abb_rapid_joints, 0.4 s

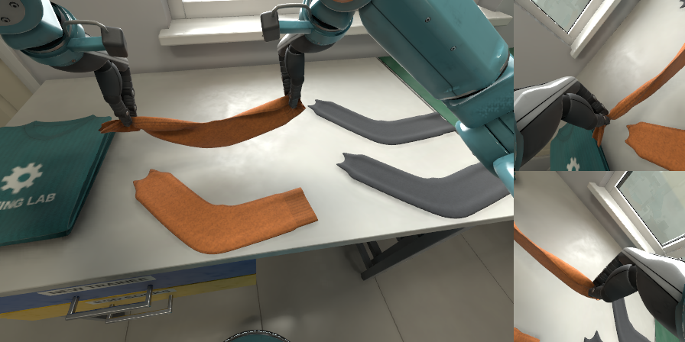R joints 99 19 -57 99 56 -105 51, 580 -63 960, -8 -4 -100, 97 22 -9, 0, tips 14 34 125, 17 49 125, 4 49 125. L joints 109 51 -69 120 71 -103 67, 528 228 958, -9 6 -99, -99 -12 9, 0, tips 14 -36 125, 20 -50 125, 3 -48 125. Torso joints 150. Base. Head 0 52. Camera 217 0 1193, 62 0 -79, 0 -100 0
T_ROB_R: MoveAbsJ [98.5,19.4,-56.7,99.1,56.4,-104.8,51.0], vmax, fine, tool0;
T_ROB_R: g_MoveTo 0.3;
T_ROB_R: Set_thumb [14.3,33.6,125.3];
T_ROB_R: Set_index [17.2,48.9,124.8];
T_ROB_R: Set_middle [3.7,48.9,125.1];
T_ROB_L: MoveAbsJ [109.2,51.1,-69.1,119.8,70.6,-102.8,67.4], vmax, fine, tool0;
T_ROB_L: g_MoveTo 0.0;
T_ROB_L: Set_thumb [14.0,-35.7,125.4];
T_ROB_L: Set_index [19.5,-49.8,125.4];
T_ROB_L: Set_middle [3.0,-48.1,125.2];
Set_torso [149.8];
Set_base [0.0,0.0,0.0];
Set_head [0.1,52.0];

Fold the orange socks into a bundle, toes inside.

T_ROB_R: MoveAbsJ [106.9,34.1,-63.5,118.4,79.2,-99.9,55.6], vmax, fine, tool0;
T_ROB_R: g_MoveTo 0.0;
T_ROB_R: Set_thumb [17.4,55.2,118.2];
T_ROB_R: Set_index [19.2,35.5,120.0];
T_ROB_R: Set_middle [4.3,44.2,122.7];
T_ROB_L: MoveAbsJ [108.8,55.5,-63.4,127.3,85.5,-98.0,51.5], vmax, fine, tool0;
T_ROB_L: Set_thumb [17.5,-57.6,117.7];
T_ROB_L: Set_index [19.5,-36.0,119.6];
T_ROB_L: Set_middle [4.2,-42.1,122.0];
Set_base [0.0,-0.3,0.0];
